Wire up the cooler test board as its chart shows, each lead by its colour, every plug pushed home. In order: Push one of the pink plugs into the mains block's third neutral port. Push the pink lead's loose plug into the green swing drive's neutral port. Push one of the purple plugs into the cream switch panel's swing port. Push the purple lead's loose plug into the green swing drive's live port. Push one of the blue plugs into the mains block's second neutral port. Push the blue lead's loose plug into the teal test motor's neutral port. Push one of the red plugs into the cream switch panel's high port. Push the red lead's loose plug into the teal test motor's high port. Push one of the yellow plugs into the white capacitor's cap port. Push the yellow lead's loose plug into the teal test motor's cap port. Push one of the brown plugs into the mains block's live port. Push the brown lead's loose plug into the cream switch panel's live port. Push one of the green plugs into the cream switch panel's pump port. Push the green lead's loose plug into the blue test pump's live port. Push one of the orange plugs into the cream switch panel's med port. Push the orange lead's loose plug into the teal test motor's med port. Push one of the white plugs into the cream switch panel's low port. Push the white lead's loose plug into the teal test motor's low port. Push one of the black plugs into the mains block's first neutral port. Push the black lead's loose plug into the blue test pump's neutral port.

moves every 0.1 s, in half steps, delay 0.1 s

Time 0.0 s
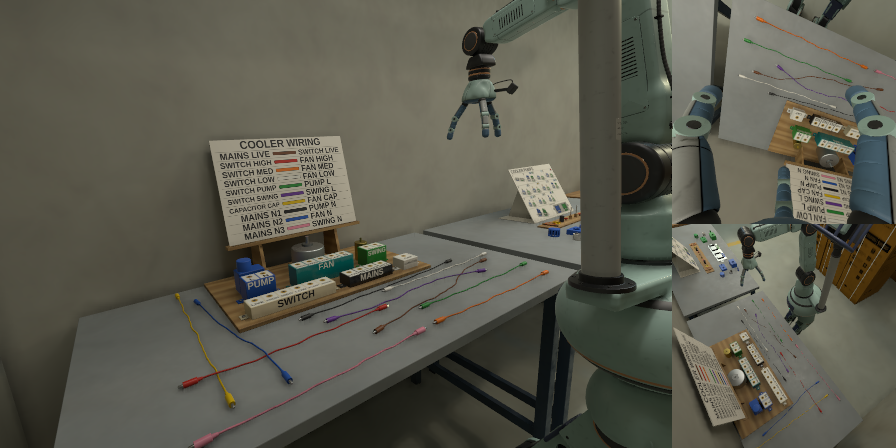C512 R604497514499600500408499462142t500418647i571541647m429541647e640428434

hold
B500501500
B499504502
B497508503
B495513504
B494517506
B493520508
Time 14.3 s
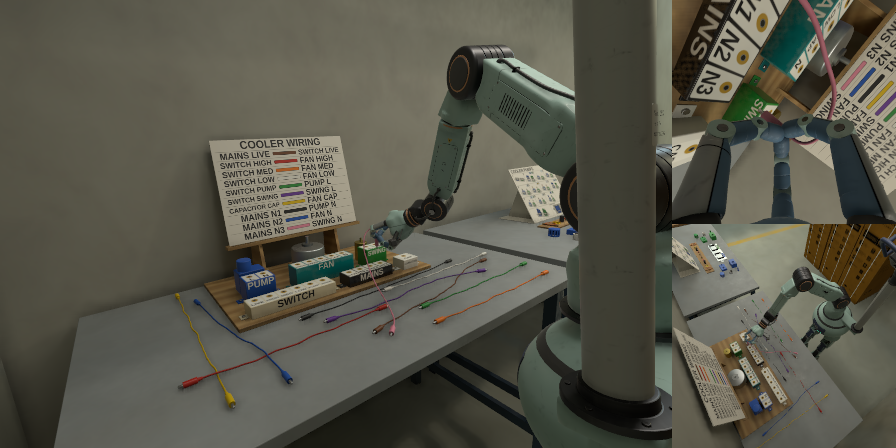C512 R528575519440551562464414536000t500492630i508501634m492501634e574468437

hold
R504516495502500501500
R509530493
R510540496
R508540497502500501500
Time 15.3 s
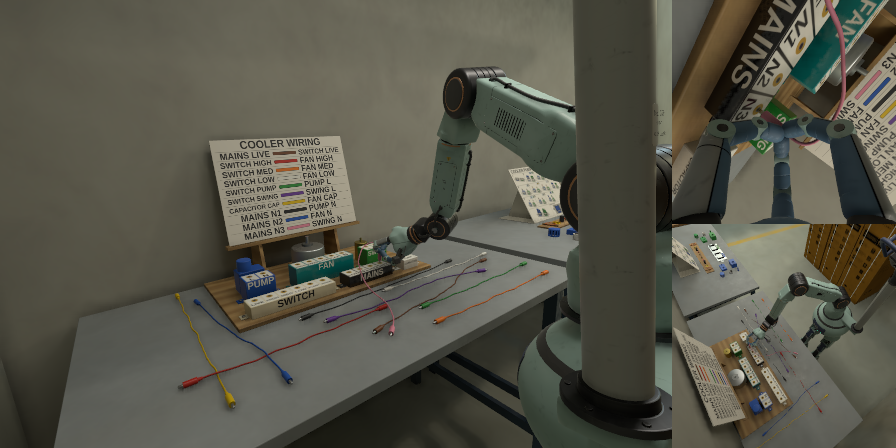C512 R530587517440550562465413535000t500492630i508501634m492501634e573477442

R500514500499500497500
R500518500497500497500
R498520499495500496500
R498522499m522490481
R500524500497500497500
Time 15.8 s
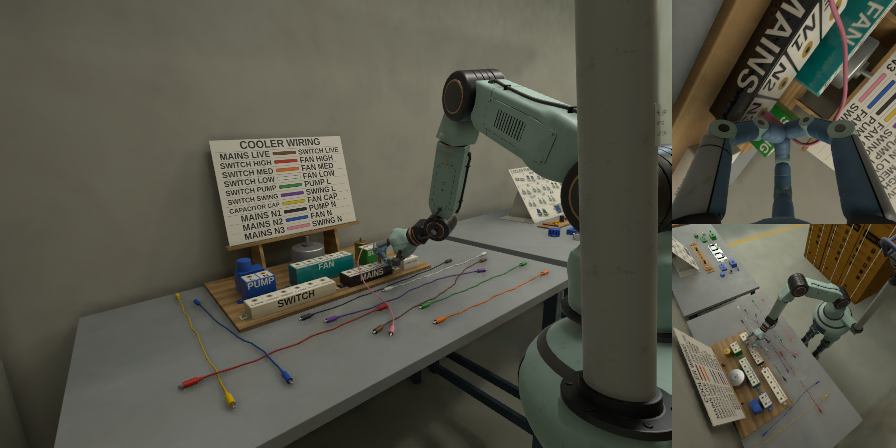C512 R530589517440551562463414536000t500493630i508503634m492503634e573478443

R500522500i479489481
R500522500t500508494
hold
hold
R497516501i478488481
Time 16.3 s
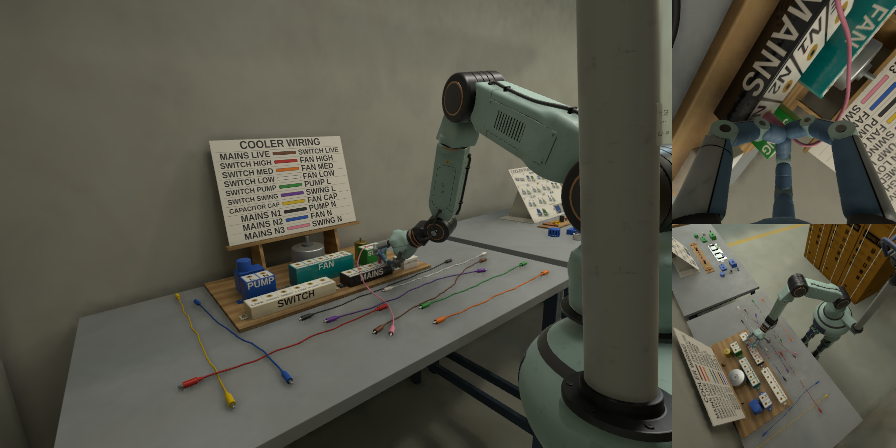C512 R530590517441552562463414536000t500494630i508504634m492504634e573479443

R497510501
R497506501
R498502499
R498502499498500499500t500508494
hold
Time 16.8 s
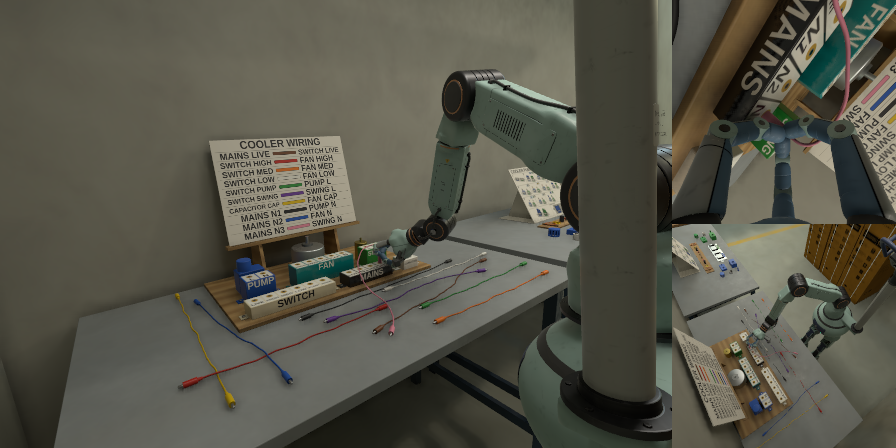C512 R530590517441553561462415537000t500493630i508503634m492503635e573478443

hold
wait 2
R500500500
hold
hold
Rt500509493
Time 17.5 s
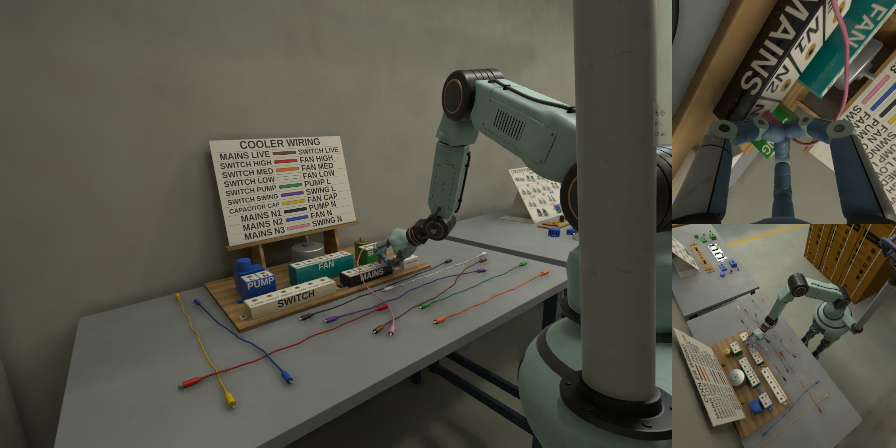C512 R530590517441553561462415537000t500493630i508502635m492502635e573477443

Rt500508493i480490481m521490481
R500502500t500502497i489495489m512496489
R500504500t500493502i502503496m499503496
Rt500489503i509507498m492508498
Rt500488504i509508499m491508499
Rt500489504
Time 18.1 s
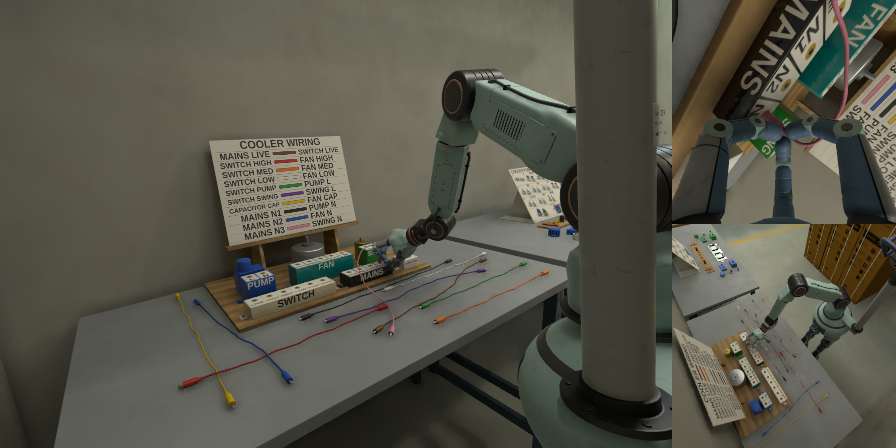C512 R530590517441553561462415537010t500488630i512506632m488507632e573478443

R500506500t500489503i503502500m497502500
Rt500489503
R503504497t500489504
R508494490t500489504
R518482482t500489505i500500501
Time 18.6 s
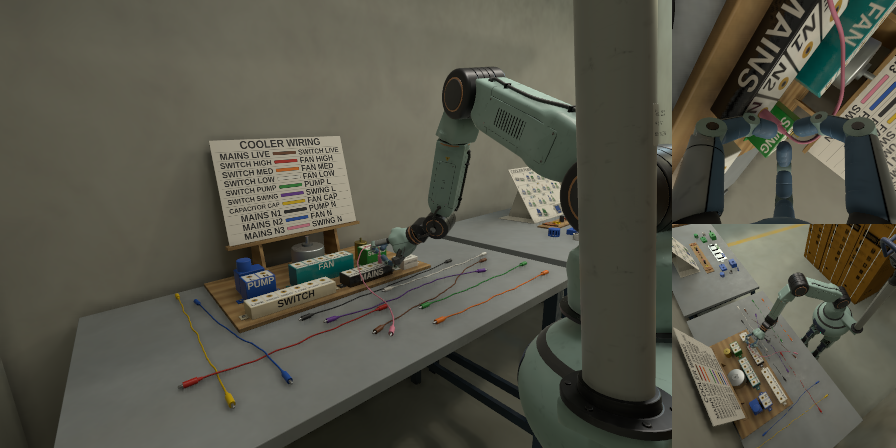C512 R531588517441553561462415537023t500480632i517510632m483510632e573476442

R529466471
R535450462497502501500t500502500
R539442457487504501500t500507498
R532448453478504502500t500507498
R518466451471506503500
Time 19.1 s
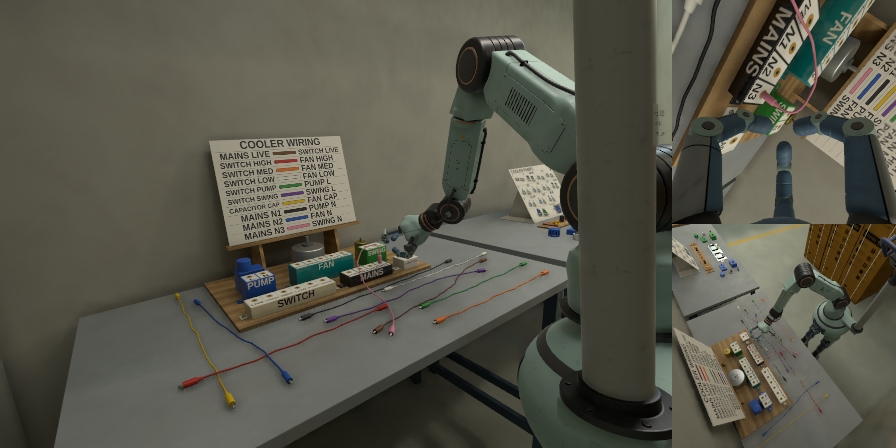C512 R539576506442558558464419545024t500479633i517510633m483510632e579461433

R503482450465508501500
R495492448461510499500
R491498447462510498500
R489502448465508497500
R489504452465508497500
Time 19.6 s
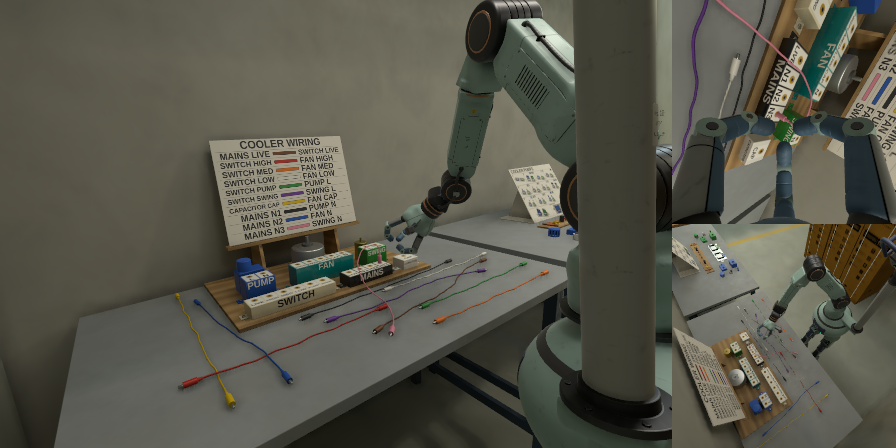C512 R539574491447574541469438572023t500481633i517510633m483510632e578451423

R489506457465510495500
R489506459468508494500
R491504459470508494500
R492504462471508492500
R492506462473508493500
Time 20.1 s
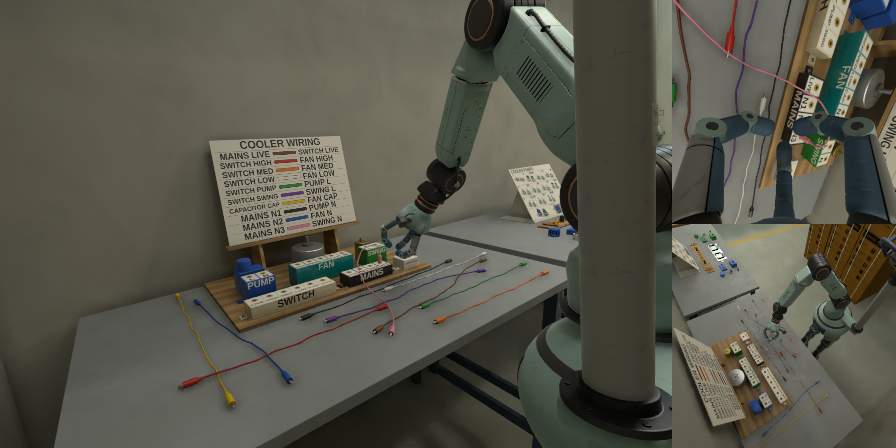C512 R536575480454586523474463589023t500481633i517510633m483510632e576448419

R491506459471510492500
R491506459470510490500
R491506459470510488500
R489506457468512487500
R489506452467514486500
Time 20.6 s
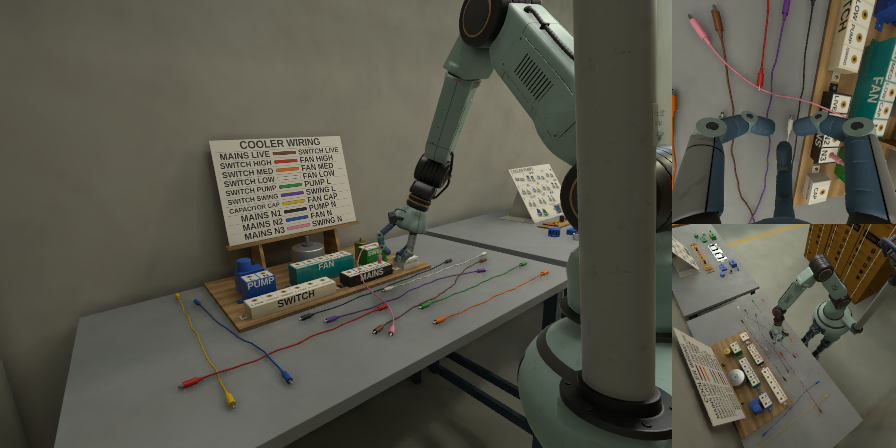C512 R534576469462592505480487597023t500481633i517510633m483510632e573448418

R491508453467514485500
R489510452467514485500
R488512454470514484500
R488514454471514482500
R489518457473514482500
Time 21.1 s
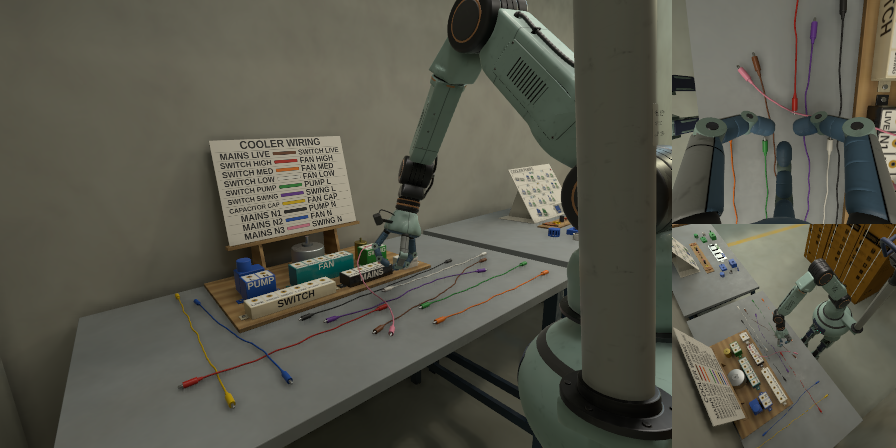C512 R531579456474595481494518598023t500481633i517510633m483510632e568450418

R488526456471516482500
R489532459473516482500
R489536463475516481500
R491538468477514482500
R492540473482512486500
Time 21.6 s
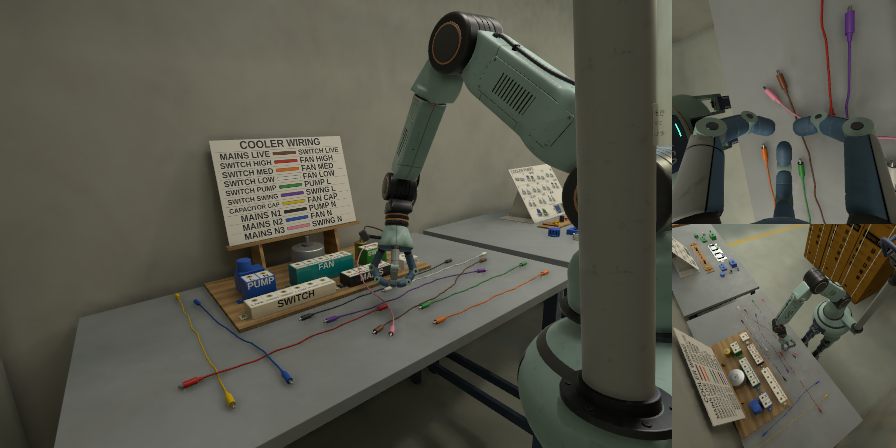C512 R528587444486591461514541590023t500481633i517510633m483510632e561458423

R494538478489508491500
R496532483495504496500
R499516493498502499500
hold
hold
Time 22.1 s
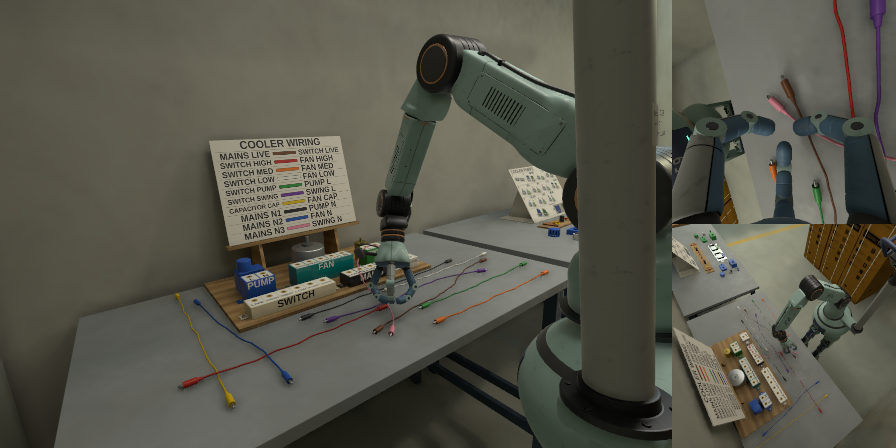C512 R527595439489588454521547586023t500481633i517510633m483510632e556465428

hold
R496514483500504500500
R492530467500506500500
R491542458500508500500
R492544460500508500500
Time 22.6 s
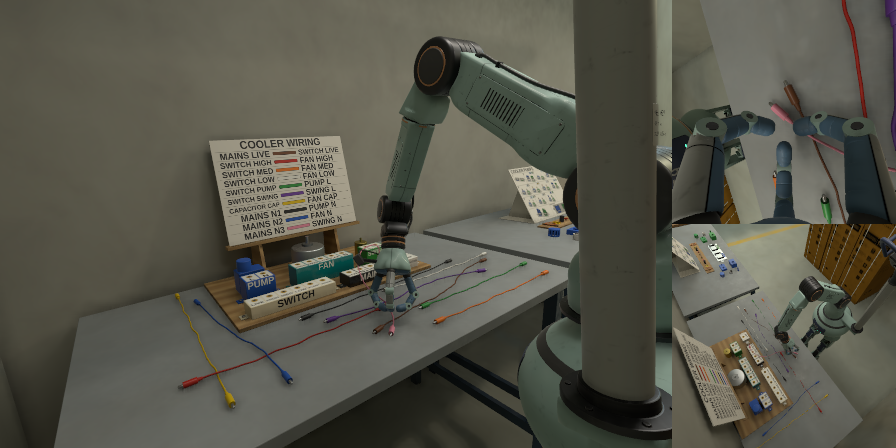C512 R526599434488588455524547585023t500481633i517510633m483510632e555466428

R493540474502506501500
R498530488
R500516500
R503508503
R503506508
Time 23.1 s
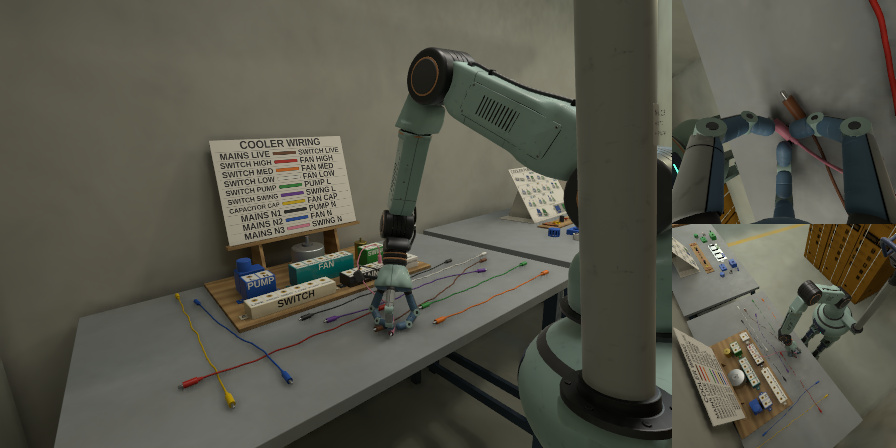C512 R525606430486589456527546584020t500481633i514506630m483510632e552470429

R504504512i503504504
R502502512i504505504
R501502507i504505504
R500504504
R501508503m500500501
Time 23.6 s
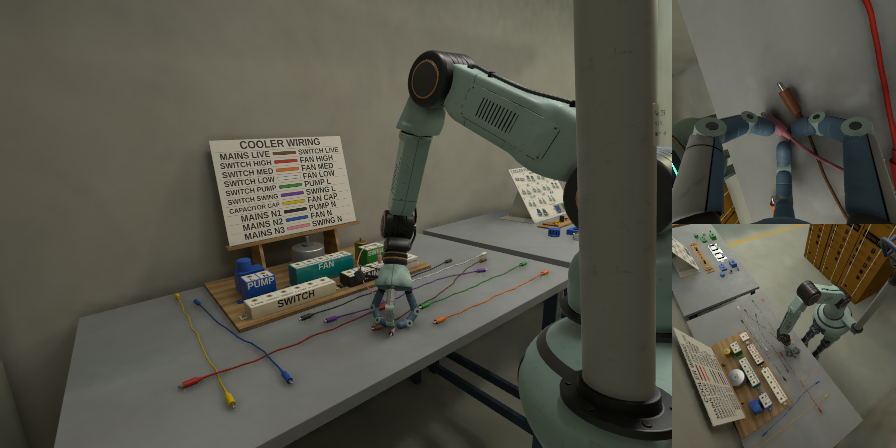C512 R526607432486589456527547584021t500481633i516508632m483509632e552471430

Ri503505503
R499510502t500501500
Ri503506503
Ri503507503m499502502
hold
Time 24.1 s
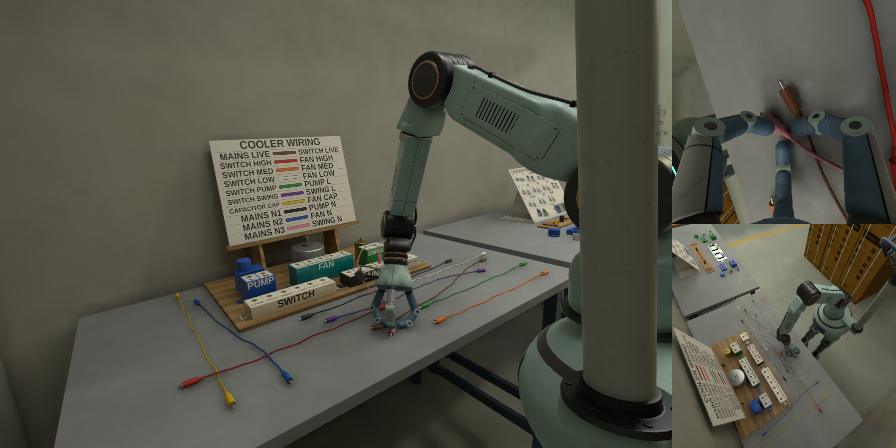C512 R526607432486589456527547584021t500480633i516507632m484508632e552472430

Ri503508503
Rt500506500i497502502m503500502
Ri496500501m504499501
Rt500505500i496499501m504499501
Ri495499500m505498500
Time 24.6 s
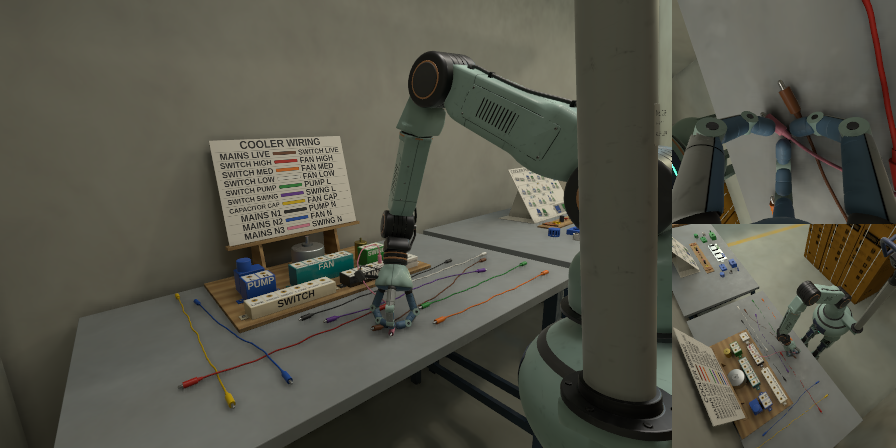C512 R526607432486588456527547584016t500481633i513506633m487507633e552472430

Rt500505500i495499500m504498500
Ri495499500m504497500
Rt500500499i496498500m501500500
Ri496498501
Rt500504498i497499498m505498497
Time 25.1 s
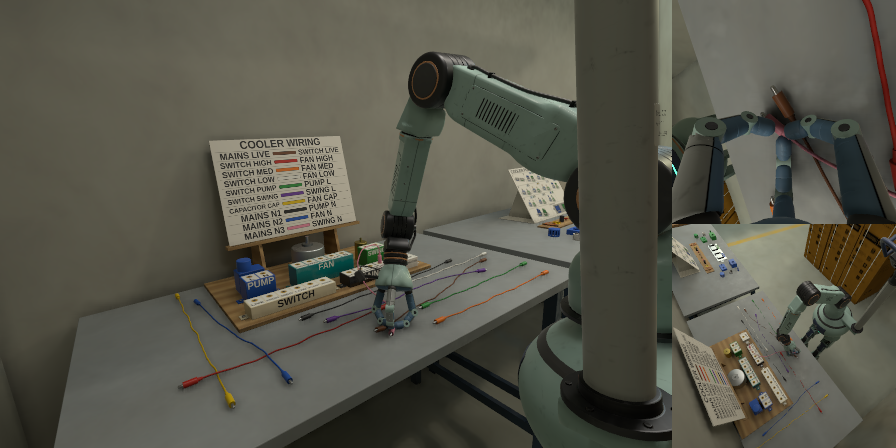C512 R526607432486588455527547584011t500480632i509504632m490505633e552472430

Rt500510496i491496492m511495492
Rt500514494i485493487m517492487
Rt500513494i484493486m518491485
Ri483493485
R498496499t500506499i482494486m518493486
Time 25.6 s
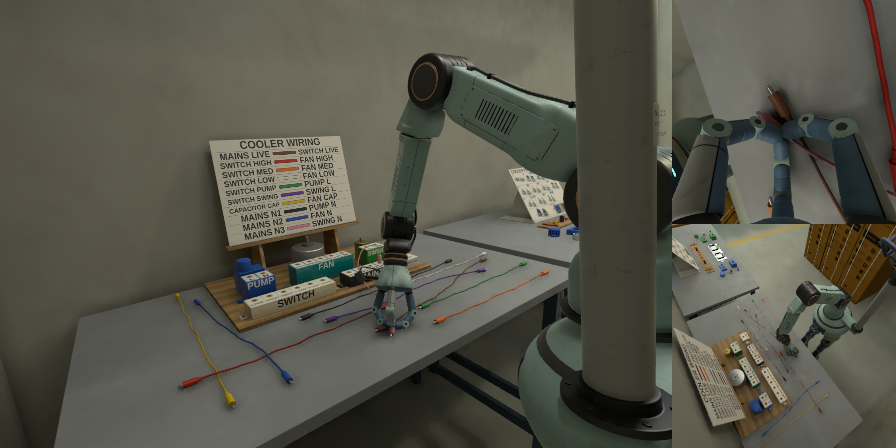C512 R526608433486588456527547584002t500490626i508501631m492502631e552472431

R500488500
R500476500
R501466503t500507497i481493485m519492485
R503462503
R503464503
